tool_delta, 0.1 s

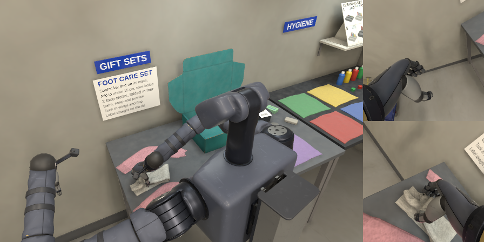R -231 977 866, 0 100 0, -77 0 64, 65, tips 15 7 125, 21 87 125, 4 87 125, -12 88 122, -27 88 109. L -499 740 640, 0 100 0, 69 0 -72, 60, tips 15 -10 124, 21 -84 126, 4 -85 125, -13 -85 122, -28 -87 109. Base. Camera 1809, -2 58 81, 100 3 0

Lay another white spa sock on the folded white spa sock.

R498501482500500496502t500500500i500501500m500501500r500501500l500503499 L500500500500500500501t500500500i500500500m500500500r500500500l500500500 B500500500
